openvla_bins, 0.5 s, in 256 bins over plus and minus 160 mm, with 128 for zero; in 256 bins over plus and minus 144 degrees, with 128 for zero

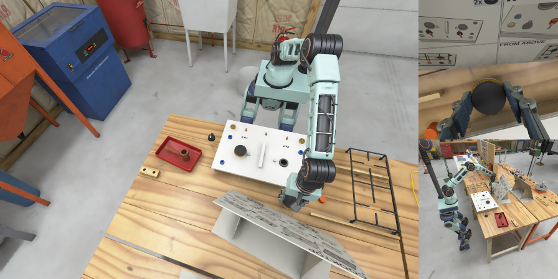R 317 240 792, 6 55 83, -95 -22 21, 54. Base. Camera 1717, -6 -56 -82

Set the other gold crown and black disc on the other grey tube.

125 72 96 127 121 117 86 128 128 128
